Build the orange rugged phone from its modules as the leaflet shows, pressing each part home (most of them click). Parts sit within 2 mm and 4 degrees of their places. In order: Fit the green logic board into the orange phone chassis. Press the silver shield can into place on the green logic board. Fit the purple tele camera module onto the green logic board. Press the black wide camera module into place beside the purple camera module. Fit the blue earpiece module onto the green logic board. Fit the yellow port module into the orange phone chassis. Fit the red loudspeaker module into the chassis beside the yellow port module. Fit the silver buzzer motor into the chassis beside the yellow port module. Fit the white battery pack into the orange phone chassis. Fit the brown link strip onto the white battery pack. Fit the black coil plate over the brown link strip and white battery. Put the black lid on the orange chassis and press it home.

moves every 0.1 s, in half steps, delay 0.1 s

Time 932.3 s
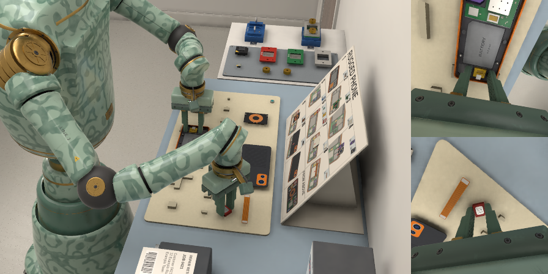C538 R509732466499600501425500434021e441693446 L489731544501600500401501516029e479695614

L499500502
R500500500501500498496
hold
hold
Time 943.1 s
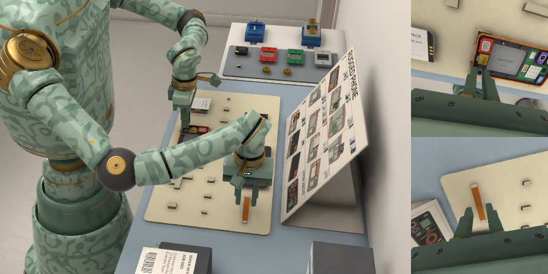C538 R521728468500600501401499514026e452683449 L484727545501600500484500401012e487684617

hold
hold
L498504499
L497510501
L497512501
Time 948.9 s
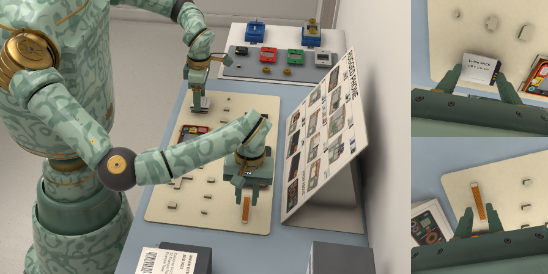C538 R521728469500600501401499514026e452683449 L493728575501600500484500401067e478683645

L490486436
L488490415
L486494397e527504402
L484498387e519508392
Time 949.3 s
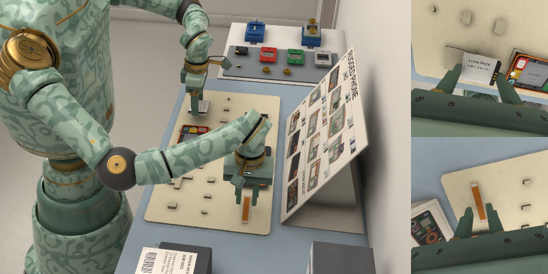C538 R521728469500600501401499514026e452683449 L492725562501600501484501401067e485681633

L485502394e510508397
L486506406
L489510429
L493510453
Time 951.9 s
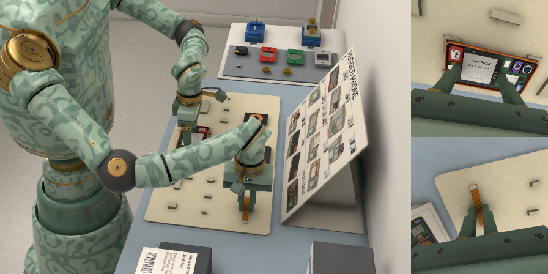C538 R521733469500600501401500514013e452685450 L487730533501600500484500401072e485686605

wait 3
L500498500
L500496500500500500460
L498496499500500500460
L498498499500500500460
L500498500500500500468
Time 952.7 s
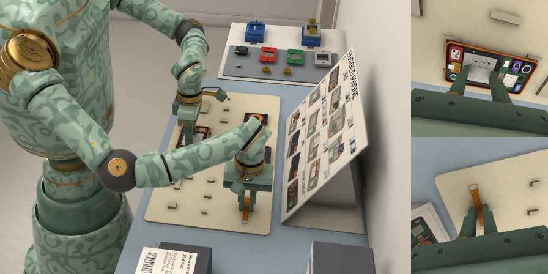C538 R521733469500600501401500514013e452685450 L487730533501600500484500401032e485686605

hold
hold
L500502500
L499508502
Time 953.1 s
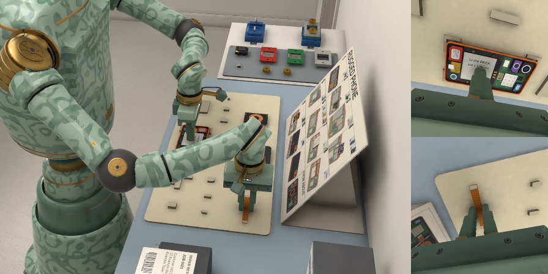C538 R521733469500600501401500514013e452685450 L487730533501600500484500401000e486686605

L497512501
hold
hold
R499480502 L499492502
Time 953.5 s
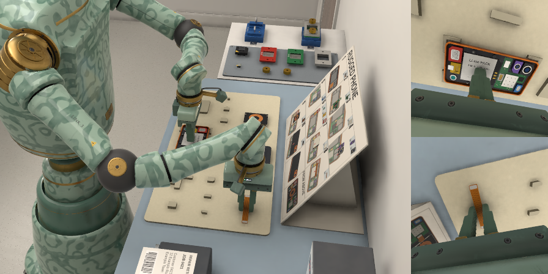C538 R521733469500600501401500514013e452685450 L487730533501600500484500401000e485686605

R498462504 L501476503500500500540
R491464516 L514470509500500500540e509484504
R480476535 L529478518500500500540
R466482559 L553484529500500500522
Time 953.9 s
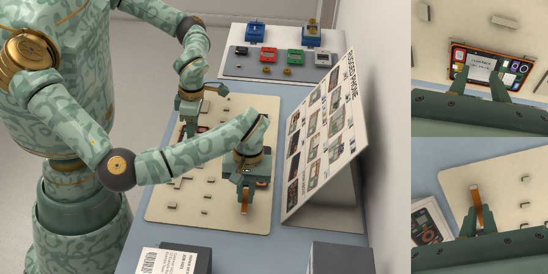C538 R520727471500600500401500514013e452683449 L490726534501600500484500401052e487684605

R456484581 L573488538
R448488599e500506509 L587490546
R441492609502502501500e508506517 L595494552
R439496613e514504522 L598498556
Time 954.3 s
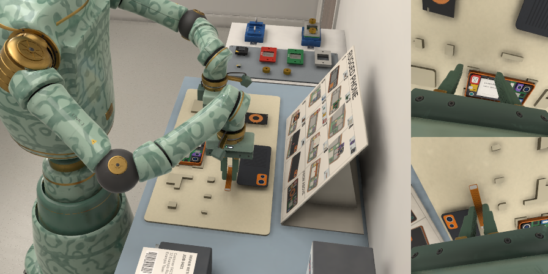C538 R510724490500600500401500514013e452684449 L506724543500600500484500401062e488682611

R440498611e520502529 L597502553
R439502613e524504538 L590504548
R440506611e527506547 L579508543
R443510604e525508551 L559512534
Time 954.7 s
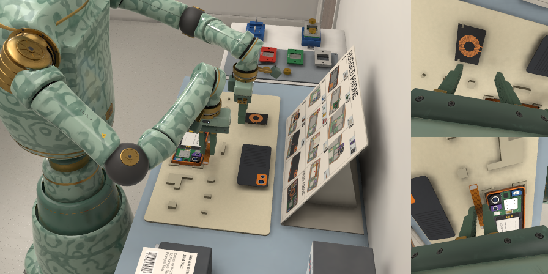C538 R497724514500600500401500515013e455684455 L527724554500600500484500401062e488681615

R451512592502502501500e520510551 L540512523
R464514569e513514543 L519508511
R475514546
R485510522
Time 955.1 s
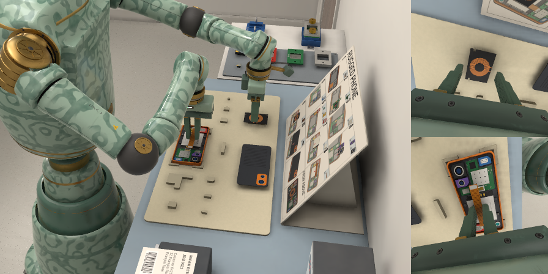C538 R487727532500600501401500516013e460687465 L535726558500600500484500401062e489680614

R495502506
hold
hold
R499504502 L497512501
R499510502 L497524501
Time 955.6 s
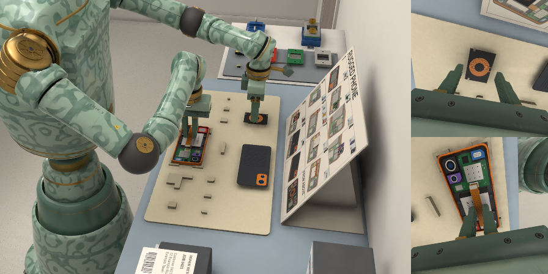C538 R486728534500600501401499516013e460688467 L534726558501600500484500401062e488681614

R497514501 L497522501
R498514499 L500512500
hold
hold
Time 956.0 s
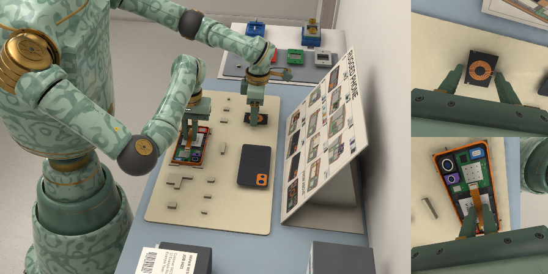C538 R486731534500600501401499516013e459690468 L534731559501600500484500401062e487683614

hold
R499500502500500500510 L499500502500500500484
R497500501500500500505
hold
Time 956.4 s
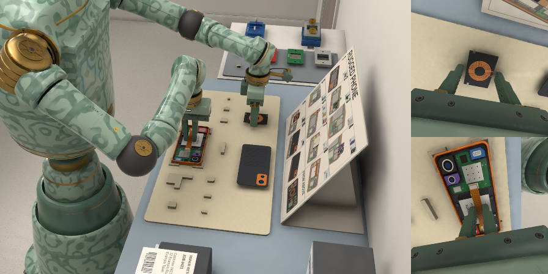C538 R486731534500600501401499516018e459690468 L534731559501600500484500401049e487683614

hold
L498500499500500500496
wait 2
R500494500
R500490500500500500482
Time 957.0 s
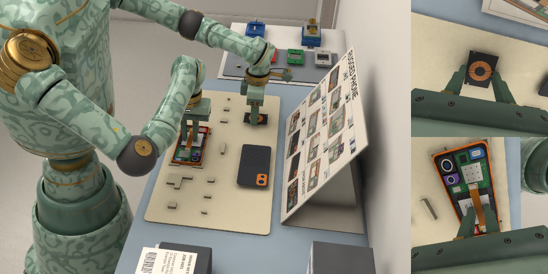C538 R486731534500600501401499516018e459690468 L534731559501600500484500401049e487683614

hold
hold
hold
R500500500
R500508500
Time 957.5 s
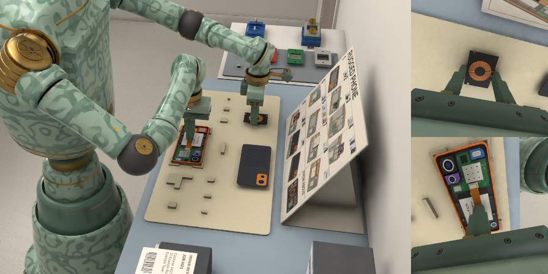C538 R486730534500600501401499516000e459689468 L534731558501600500484500401049e487683614

R497516501
R497518501
R497524501
R497526501499500502500
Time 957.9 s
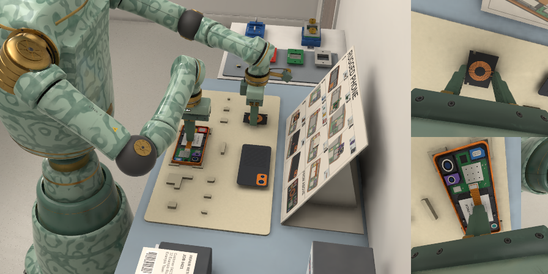C538 R486731534500600501401500516000e459690468 L534731558501600500484500401049e487683614

hold
hold
R497500501
R499478497499500502540e508486497 L502498501
